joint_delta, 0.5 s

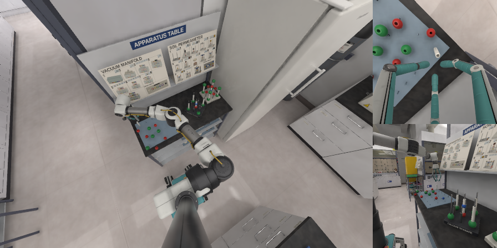R joints 84 -6 -89 52 78 -83 44, 705 124 145, 11 1 -99, 96 26 11, 28, tips 0 -20 199, 18 11 199, -18 10 200. Torso joints 456. Base. Camera 37 -31 1110, 39 -20 -90, -45 -89 0

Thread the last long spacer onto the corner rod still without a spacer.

R476455491429485529479499t500501500i499500500m500500500 B500500500
